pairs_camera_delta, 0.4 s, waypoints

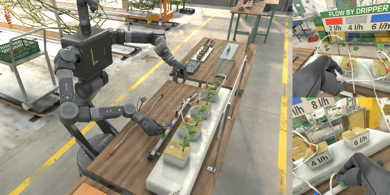R 94 176 1227, 73 32 61, 39 54 -75, 0, tips 15 40 126, 17 51 126, 6 44 67, -10 42 59, -21 40 54. L 202 -96 1312, 4 99 10, -100 4 -4, 11, tips 15 -28 125, 15 -65 126, 6 -44 74, -10 -41 66, -21 -39 60. Base. Camera 917, -1 -83 -56

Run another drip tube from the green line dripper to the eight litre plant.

R: position x=-3 y=+14 z=+9 rotation rx=+0.0 ry=-0.5 rz=+1.1 thumb thumb_x=+0 thumb_y=+13 thumb_z=-4 index index_x=+2 index_y=-11 index_z=-4 middle middle_x=+0 middle_y=+0 middle_z=+2 ring ring_x=+0 ring_y=-1 ring_z=+2 little little_x=+1 little_y=-1 little_z=+1 | L: position x=+1 y=+1 z=+0 rotation rx=+0.1 ry=+0.0 rz=+0.1 grip=+1 thumb thumb_x=+0 thumb_y=+0 thumb_z=+0 index index_x=+0 index_y=+0 index_z=+0 middle middle_x=+0 middle_y=+0 middle_z=+0 ring ring_x=+0 ring_y=+0 ring_z=+0 little little_x=+0 little_y=+0 little_z=+0 | base forward=+0 left=+0 turn_left=+0.0
